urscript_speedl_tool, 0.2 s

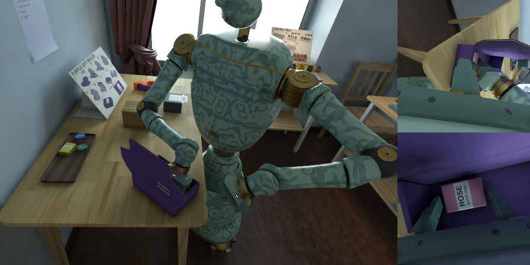R -39 748 534, -27 90 -35, -78 0 62, 75. L 105 630 437, -72 69 4, -59 -65 48, 0. Base. Camera 1516, 7 61 79, 99 -11 0

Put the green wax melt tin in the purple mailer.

speedl(in_tool([0.089, 0.004, -0.185, -0.01, -0.04, 0.06]), a=5) # right
rq_move(81) # right
speedl(in_tool([0.000, 0.000, 0.000, 0.00, 0.00, 0.00]), a=5) # left
rq_move(255) # left
set_base([0.000, 0.000, 0.00])
